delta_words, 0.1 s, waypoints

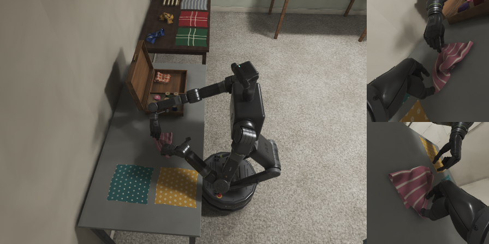R -222 1517 1067, -19 96 -20, 36 -12 -92, 17, tips 15 24 125, 15 69 126, 6 43 75, -10 40 66, -21 39 60. L -136 1485 911, -18 98 11, 84 21 -50, 19, tips 15 -23 125, 15 -71 125, 6 -44 74, -10 -40 66, -21 -39 60. Base. Camera 2336, -1 78 62, 100 2 0

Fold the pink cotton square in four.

R down 4 away 1 tipaway 2 ccw 1 open 5t501496500i500500500m500500500r500500500l500500500 L left 4 up 5 away 4 tipnear 3 tipright 4 close 1t500500500i500500500m500500500r500500499l500500499 B500500500
